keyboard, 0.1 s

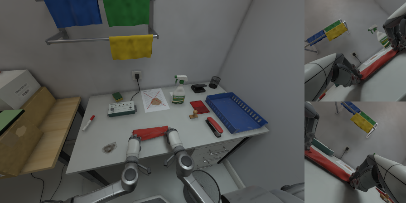R 97 657 394, -14 72 68, -14 -70 70, 0, tips 17 43 135, 26 53 135, 4 53 136, -11 51 132. L -89 658 350, -2 72 70, 2 70 -71, 0, tips 18 -46 135, 30 -55 136, 4 -52 136, -12 -51 131. Base. Head -11 43. Camera 1411, 0 68 73, 100 0 0

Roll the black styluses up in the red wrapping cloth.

R> f2 k1 L> f2 k1
